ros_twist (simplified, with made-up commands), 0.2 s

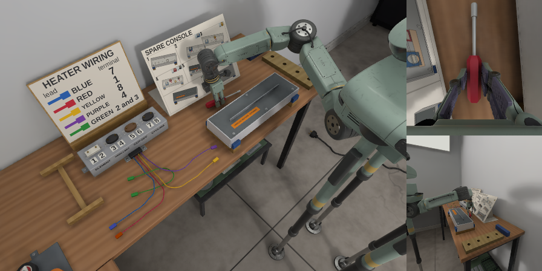R 689 221 29, 0 -21 -98, -100 1 0, 28. Base. Camera -41 705 960, 51 -28 -81, -51 -86 -2

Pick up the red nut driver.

twist: {linear: {x: -0.009, y: -0.070, z: 0.134}, angular: {x: 0.14, y: 0.00, z: 0.00}}
gripper: {position: 0.000}
cmd_vel: {linear: {x: 0.000, y: 0.000}, angular: {z: 0.00}}
